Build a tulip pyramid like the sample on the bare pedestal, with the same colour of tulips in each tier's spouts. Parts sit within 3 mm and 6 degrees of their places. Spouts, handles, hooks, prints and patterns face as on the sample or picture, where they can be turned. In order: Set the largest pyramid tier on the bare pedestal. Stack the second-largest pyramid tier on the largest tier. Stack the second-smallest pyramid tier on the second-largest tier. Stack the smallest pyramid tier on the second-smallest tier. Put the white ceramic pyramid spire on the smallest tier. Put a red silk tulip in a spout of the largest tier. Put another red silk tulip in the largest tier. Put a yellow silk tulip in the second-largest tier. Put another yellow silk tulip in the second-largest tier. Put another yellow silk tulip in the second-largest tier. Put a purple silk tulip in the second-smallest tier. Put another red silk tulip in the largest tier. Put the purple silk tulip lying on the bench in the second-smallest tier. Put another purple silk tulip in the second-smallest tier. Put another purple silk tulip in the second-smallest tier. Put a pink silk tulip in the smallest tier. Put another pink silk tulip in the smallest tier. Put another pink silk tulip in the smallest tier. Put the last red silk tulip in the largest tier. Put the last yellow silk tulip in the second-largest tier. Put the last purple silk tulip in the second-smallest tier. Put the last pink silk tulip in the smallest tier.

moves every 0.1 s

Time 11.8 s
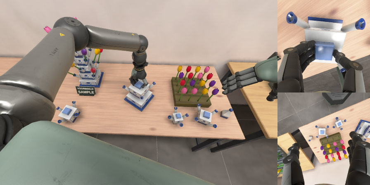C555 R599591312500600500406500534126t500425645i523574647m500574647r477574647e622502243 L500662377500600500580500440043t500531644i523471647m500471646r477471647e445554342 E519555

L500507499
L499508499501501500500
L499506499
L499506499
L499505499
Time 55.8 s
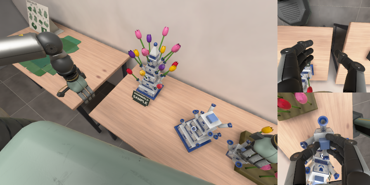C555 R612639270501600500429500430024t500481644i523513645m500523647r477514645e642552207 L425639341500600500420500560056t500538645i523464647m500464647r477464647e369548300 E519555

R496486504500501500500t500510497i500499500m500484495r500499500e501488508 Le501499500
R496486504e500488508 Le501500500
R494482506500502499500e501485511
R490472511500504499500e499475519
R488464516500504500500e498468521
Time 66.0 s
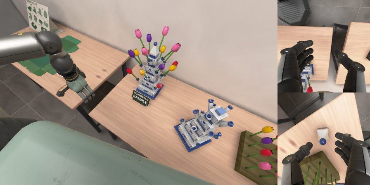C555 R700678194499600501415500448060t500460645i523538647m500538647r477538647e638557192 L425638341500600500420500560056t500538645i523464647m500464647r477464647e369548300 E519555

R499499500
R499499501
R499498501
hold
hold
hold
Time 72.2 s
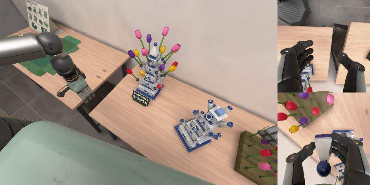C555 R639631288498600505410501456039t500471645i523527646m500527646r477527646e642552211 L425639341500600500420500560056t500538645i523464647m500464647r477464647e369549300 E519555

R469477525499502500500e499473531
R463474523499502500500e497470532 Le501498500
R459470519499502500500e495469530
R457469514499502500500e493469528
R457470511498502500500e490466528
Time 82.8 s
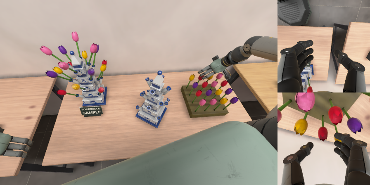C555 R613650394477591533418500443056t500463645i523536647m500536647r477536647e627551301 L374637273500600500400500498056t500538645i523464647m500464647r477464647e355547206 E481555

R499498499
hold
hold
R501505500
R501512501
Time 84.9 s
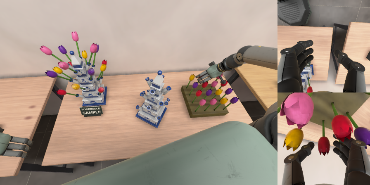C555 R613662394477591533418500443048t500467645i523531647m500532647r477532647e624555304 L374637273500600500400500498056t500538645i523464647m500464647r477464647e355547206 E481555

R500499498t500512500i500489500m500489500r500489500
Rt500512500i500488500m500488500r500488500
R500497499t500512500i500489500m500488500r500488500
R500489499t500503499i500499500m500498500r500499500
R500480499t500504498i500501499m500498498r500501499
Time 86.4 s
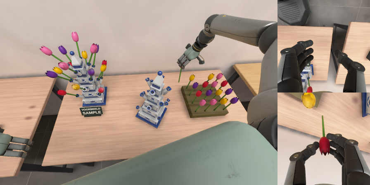C555 R575645410482597515417493444026t500480645i523516645m500523647r477517646e601549327 L374637273500600500400500498056t500538645i523464647m500464647r477464647e355547205 E481555

R446487499492500498500
R447485495492500498500
R448483492493500498500
R449482489493500498500
R450480487493500498500
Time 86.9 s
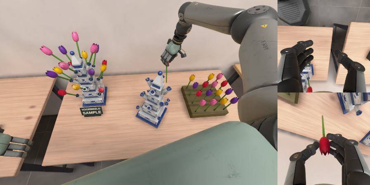C555 R549637407486599502417489446026t500480645i523516645m500523647r477517646e582545337 L374638273500600500400500498056t500538645i523464647m500464647r477464647e355547205 E481555

R450480486493500498500
R451481485493500498500e455491509
R451481485493500498500e449485506
R453484485493500498500e450489504
R458488484493500499500e453493501
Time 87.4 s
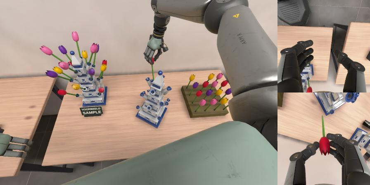C555 R522627400490599490416486447026t500480645i523516645m500523647r477517646e559538341 L374637273500600500400500498056t500538645i523464647m500464647r477464647e355547205 E481555

R470496485495500499500e467497500
R484502488497500499500
R495503492
R500501496
hold
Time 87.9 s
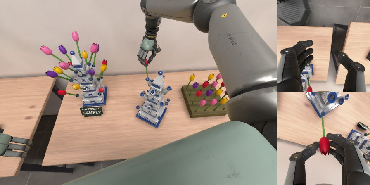C555 R512627395491598484416484448025t500480645i523516645m500523647r477517646e551537341 L374637273500600500400500498056t500538645i523464647m500464647r477464647e355547205 E481555

hold
hold
hold
R503500498
R504500498
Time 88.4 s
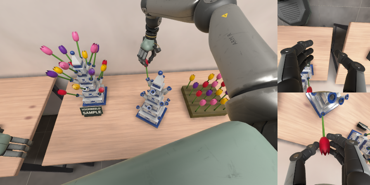C555 R513627395491598484416484448025t500480645i523516645m500523647r477517646e552537341 L374637273500600500400500498056t500538645i523464647m500464647r477464647e356547205 E481555

hold
hold
hold
R502507495501501502500
R503515491502502503500
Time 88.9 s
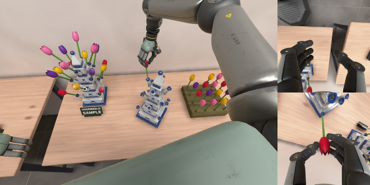C555 R513628395490598485416483449025t500480645i523516645m500523647r477517646e554538341 L374637273500600500400500498056t500538645i523464647m500464647r477464647e356547205 E481555

R505518489501501503500
R505517489
R504517489500500501500
R503516489
R503515490
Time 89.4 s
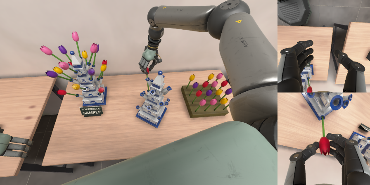C555 R514638389487598486416481449025t500480645i523516645m500523647r477517646e564543341 L374637273500600500400500498056t500538645i523464647m500464647r477464647e355547205 E481555

R503514491
R503511492
R503508493
Rt500504499m500491498
R501501498
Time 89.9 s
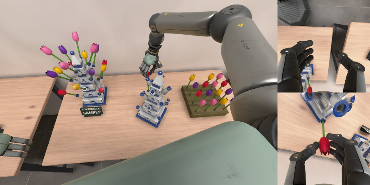C555 R515644386487598486416481449025t500479645i523516645m500522647r477517646e567546341 L374637273500600500400500498056t500538645i523464647m500464647r477464647e355547205 E481555

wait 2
Rt500504499m500494498
Rt500501500m500498500
Rt500499500m500501500r500501500
Ri500501500
Rt500499500i500502500m500501500r500502500
Rt500499500r500502500
Rt500497500i500504500m500503500r500504500
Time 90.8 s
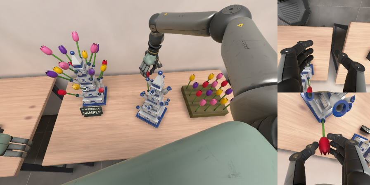C555 R515644386487598486416481449029t500478646i523517645m500524648r477518646e567546341 L374637273500600500400500498056t500538645i523464647m500464647r477464647e355547205 E481555

Rt500493499i500508500m500506499r500508500
Rt500491499i500511501m500508499r500510500
Rm500505499
Rt500496500m500501500
Ri500503500m500499500r500502500
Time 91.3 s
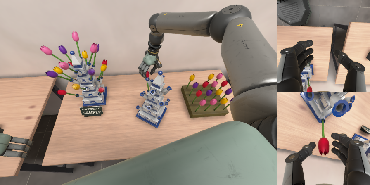C555 R515644386487598486416481449044t500469645i523528646m500531647r477528646e567546341 L374637273500600500400500498056t500538645i523464647m500464647r477464647e355547205 E481555

hold
Ri500501500
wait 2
R500491503
R500482508
R504474513501501500500
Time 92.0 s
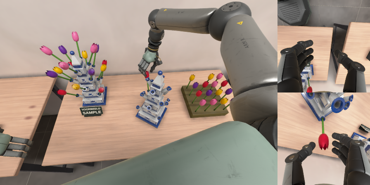C555 R515639389487598486416481449044t500469645i523530646m500530647r477529646e565544341 L374637273500600500400500498056t500538645i523464647m500464647r477464647e355547205 E481555

R512472514502501500500
R531480508504501501500
R549492501505502501500e545492490
R558500496506502501500e553495485
R558503493506502501500e551499482
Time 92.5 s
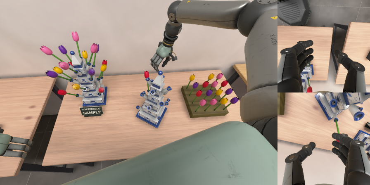C555 R536633391485599495414485451044t500469645i523530646m500530647r477529646e582538336 L374637273500600500400500498056t500538645i523464647m500464647r477464647e355547205 E481555

R556504493506502501500e549502479
R555505493506502501500
R554505493506502500500
R555506493506502500500
R555505493506502501500
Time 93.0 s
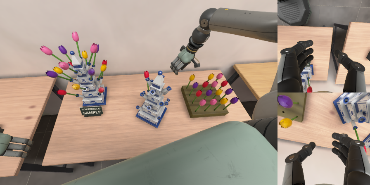C555 R566636388484599506413489452044t500469645i523530646m500530647r477529646e608541322 L374637273500600500400500498056t500538645i523464647m500464647r477464647e355547205 E481555

R556504493506502501500
R556505493506502501500
R555505493506502500500
R555505493506502500500
R554505494506502500500
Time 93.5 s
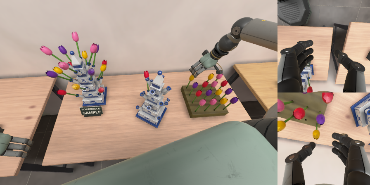C555 R596639385483597518411493454044t500469645i523530646m500530647r477529646e624547304 L374637273500600500400500498056t500538645i523464647m500464647r477464647e355547206 E481555

R555505493506502501500
R556505493506502501500
R556505493506502500500
R555505493506502500500
R554505493507502500500
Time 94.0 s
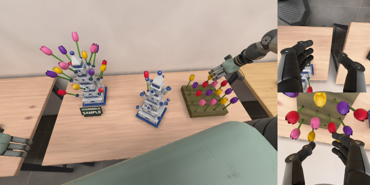C555 R626643382483594529410497457044t500469645i523530646m500530647r477529646e632552290 L374637273500600500400500498056t500538645i523464647m500464647r477464647e355547206 E481555

R554508493506502500500
R551513494506502501500
R545520494505502501500
R529528495503501500500
R511532498
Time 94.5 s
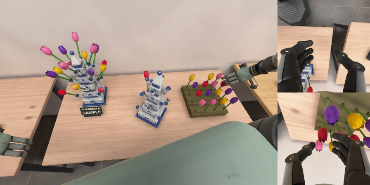C555 R648654379482591537409499459044t500469645i523530646m500530647r477529646e633554288 L374637273500600500400500498056t500538645i523464647m500464647r477464647e354547206 E481555

R502529499
R499522499
R498511498
R499503498
hold
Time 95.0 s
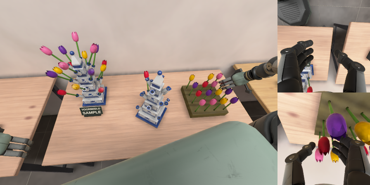C555 R648662379483591537409499459044t500469645i523530646m500530647r477529646e631555292 L374637273500600500400500498056t500538645i523464647m500464647r477464647e355547206 E481555

hold
hold
hold
R499498500
R498498500
hold
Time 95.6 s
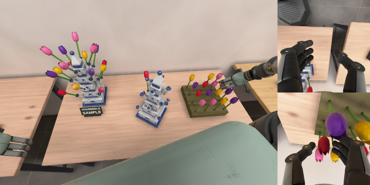C555 R648662379483591537409500459044t500469645i523530646m500530647r477529646e631555293 L374637273500600500400500498056t500538645i523464647m500464647r477464647e355547206 E481555

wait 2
Rt500503500i500497500m500497500r500498500
R501498498t500507500i500494500m500493500r500494500
Rt500510500i500491500m500490500r500491500
Rt500511500i500489500m500489500r500489500
Rt500502499i500499500m500499499r500500501
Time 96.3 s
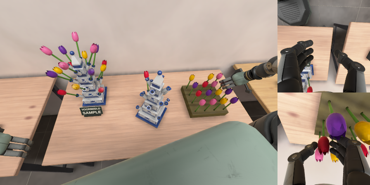C555 R648662379483591537409499459030t500476645i523521646m500523647r477521646e631555292 L374637273500600500400500498056t500538645i523464647m500464647r477464647e355547206 E481555

R500498499t500503499i500501500m500498499r500501500
R500491499t500504498m500497498
R500481499t500506499i500498500m500494499r500498499
R500471498
R500464498
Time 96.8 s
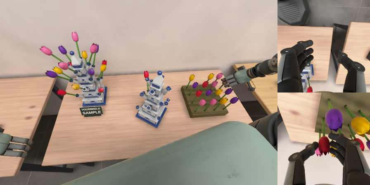C555 R648655379483591537409500459028t500478645i523520646m500524647r477521646e633554289 L374637273500600500400500498056t500538645i523464647m500464647r477464647e354547206 E481555

R499456499m500493499
R499452499500500500500i500499500r500498500
R498449499m500492498
R496448498
R491447497500500502500
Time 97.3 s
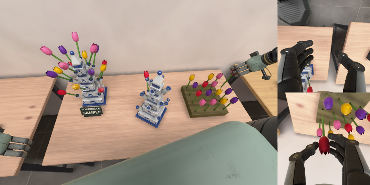C555 R648629379483591537409500459027t500478645i523519646m500523647r477519646e635552282 L374637273500600500400500498056t500538645i523464647m500464647r477464647e354547206 E481555

R485451495499501503500
R474458492498501505500
R465465490497501507500
R458477488497501509500
R452487486497502510500
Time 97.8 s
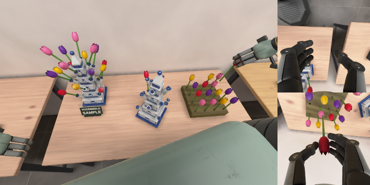C555 R632609375474590535408488461027t500478645i523519646m500523647r477518646e637552279 L374637273500600500400500498056t500538645i523464647m500464647r477464647e355547206 E481555

R451496485497502511500e504497487 Le501500501
R450501485497501511500e504492486 Le501500501
R450505484496501511500e503493487
R450508485496502511500
R451511486497502510500
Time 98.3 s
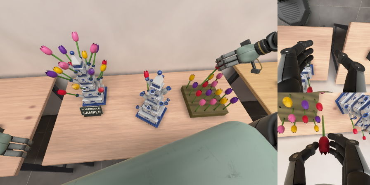C555 R605610368459586531411469466027t500478645i523519646m500523647r477518646e638550271 L374637273500600500400500498056t500538645i523464647m500464647r477464647e355548206 E481555

R451513486497501510500
R453517485497501510500
R454520486498501509500
R460522488499501507500
R466525489499501505500e499504502
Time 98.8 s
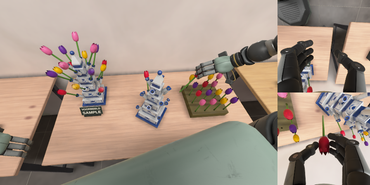C555 R580620361446580528416454470027t500478645i523519646m500523647r477518646e639550268 L374637273500600500400500498056t500538645i523464647m500464647r477464647e355548206 E481555

R476522492499500503500e499505505
R486516496500500502500 Le501497501
R494509497
hold
R501500498
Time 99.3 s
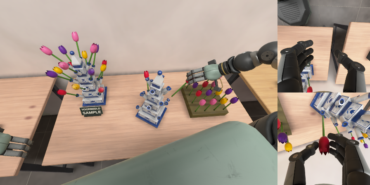C555 R573627359444578528418451471027t500478645i523519646m500523647r477518646e639552270 L374637273500600500400500498056t500538645i523464647m500464647r477464647e355547206 E481555

hold
hold
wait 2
R501499499
hold
hold
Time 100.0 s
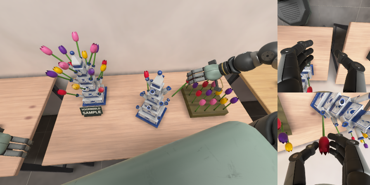C555 R573627359444578528418451471027t500478645i523519646m500523647r477518646e639552269 L374637273500600500400500498056t500538645i523464647m500464647r477464647e355547206 E481555

hold
R498508497500500501500
R495516496
R492519496501501501500
R491518496501501501500
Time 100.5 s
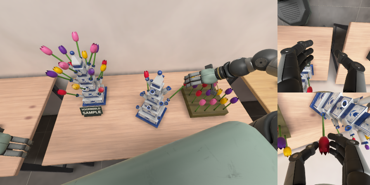C555 R571633358443577528418450471027t500478645i523519646m500523647r477518646e639552271 L374637273500600500400500498056t500538645i523464647m500464647r477464647e355547206 E481555

R491517495
R491515496
R491514496
R492514497
R493511497
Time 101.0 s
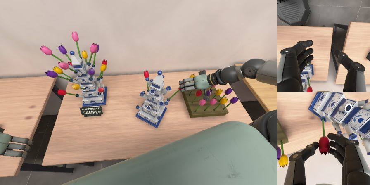C555 R566643357443577529418450471027t500478645i523519646m500523647r477518646e638552274 L374637273500600500400500498056t500538645i523464647m500464647r477464647e355547206 E481555

R495508497
R497504498
hold
R500499499
hold
Ri500499500m500495499
Rt500501500m500498500
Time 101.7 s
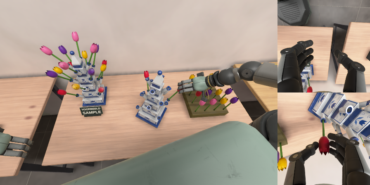C555 R565645356443577529418450471027t500478645i523519646m500523647r477518646e637552276 L374637273500600500400500498056t500538645i523464647m500464647r477464647e355547206 E481555

Rt500499500i500501500m500501500
Rr500501500
Rt500499500i500502500m500501500r500502500
Rt500499500i500502500
Rt500497500i500504500m500503500r500504500
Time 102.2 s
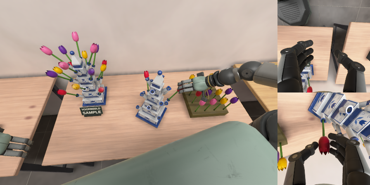C555 R565645356443577529418450471031t500476645i523521646m500525648r477520646e637552276 L374637273500600500400500498056t500538645i523464647m500464647r477464647e355547206 E481555

Rt500492499i500508500m500506499r500507500
Ri500509500m500506499r500509500
Rt500494500m500503500r500507501
Rt500497500m500501500
hold
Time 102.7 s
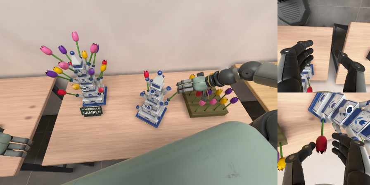C555 R565645356443577529418450471044t500469645i523530646m500530647r477529647e637552276 L374637273500600500400500498056t500538645i523464647m500464647r477464647e355547206 E481555

Rr500501500
hold
hold
R504492500
R510483502
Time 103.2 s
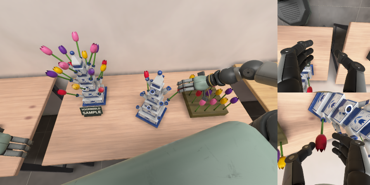C555 R565644356443577529418450471044t500468645i523530646m500530647r477530647e638552275 L374637273500600500400500498056t500538645i523464647m500464647r477464647e355547206 E481555

R516475505500500499500
R521474510501499497500e501502493
R527485523502498492500
R530498535504497487500
R529509541504497483500
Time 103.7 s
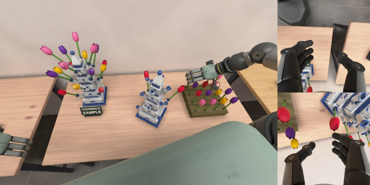C555 R579636369454583530413464467044t500468645i523530646m500530647r477530647e637552277 L374637273500600500400500498056t500538645i523464647m500464647r477464647e355547206 E481555

R528513542505497482500
R527515540505497483500
R527518537505497483500
R524523535505498484500
R520529529504498487500
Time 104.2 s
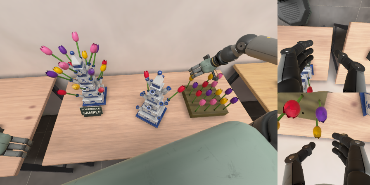C555 R594647390478591535409494460044t500468645i523530646m500530647r477530647e630553295 L374637273500600500400500498056t500538645i523464647m500464647r477464647e355547206 E481555

R512533518503499492500
R504534506
R501529499501500499500
R500521497
R500511498
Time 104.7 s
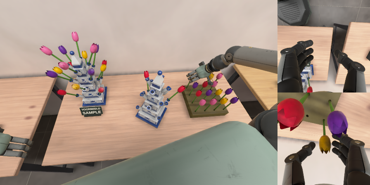C555 R597662393483591537409499459044t500468645i523530646m500530647r477530647e625557303 L374637273500600500400500498056t500538645i523464647m500464647r477464647e355547206 E481555

R500503499
hold
hold
R499498496t500501500i500499500m500498500r500498500
R499497494t500505500i500495500m500494500r500495500
R499497496t500508500i500492500m500491500r500491500
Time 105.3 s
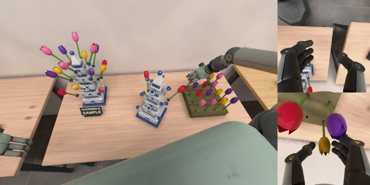C555 R597662392483591537409499459041t500469645i523529646m500528647r477528647e626557302 L374637273500600500400500498056t500538645i523464647m500464647r477464647e355547206 E481555

Rt500511500i500489500m500489500r500489500
Rt500511500i500489500m500494500r500489500
Rt500505500i500495500m500494500r500495500
R500497499t500498500i500496500m500499499r500496500
R501490499t500503499i500500499m500495499r500498499
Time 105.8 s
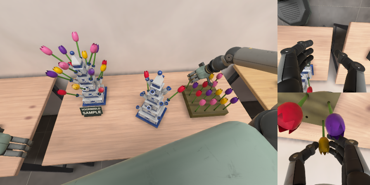C555 R596662392483591537409499459026t500478645i523517647m500521648r477518647e626557302 L374637273500600500400500498056t500538645i523464647m500464647r477464647e355547206 E481555

R501481499t500507498i500499499m500495498r500498499
R500470498m500496499r500499499
R499461498m500496499
R497454497499498499500r500498499
R491450496499496498500m500495498r500497499
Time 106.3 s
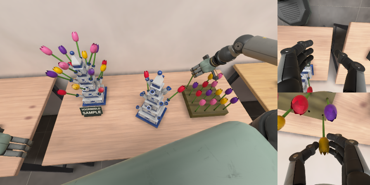C555 R596644391483591536409499458025t500478645i523516646m500521647r477517647e629553297 L374637273500600500400500498056t500538645i523464647m500464647r477464647e355547206 E481555

R483450494499492497500
R475453491499489495500
R468461488499486494500e495490509 Le501499502
R463469487499483494500e492491513
R461474487499482493500e488492518
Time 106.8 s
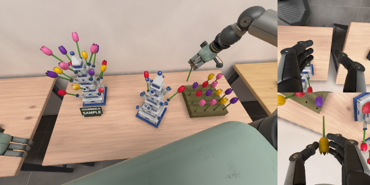C555 R584624387483593532419506442024t500478645i523516646m500520647r477517646e628549299 L374638273500600500400500498056t500538645i523464647m500464647r477464647e355548206 E481555

R462479486498483493500e486491520
R461479486498482493500
R462480486498482493500
R461480485499482493500e481483522
R461480485499483494500e479476521
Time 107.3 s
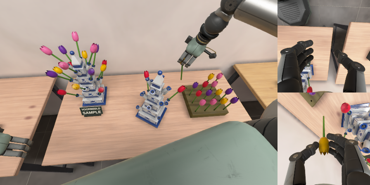C555 R561611379487596524447514416024t500479645i523516646m500520647r477517646e620542309 L374637273500600500400500498056t500538645i523464647m500464647r477464647e355547205 E481555

R461479485498483494500e475468521
R461480485498482493500e472464520
R461479486499482493500e469461517
R462479486499483493500e466458514
R463480485498483493500e463457511
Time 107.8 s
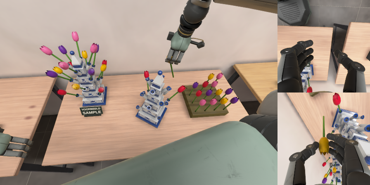C555 R540600372493598518479517404024t500479645i523516646m500520647r477517646e606523319 L374637273500600500400500498056t500538645i523464647m500464647r477464647e355547205 E481555

R462480485498482494500e460458508
R463481485498482494500e459462505
R465481485499483494500
R466482484499483494500e460475504
R467484484498482494500e458472499
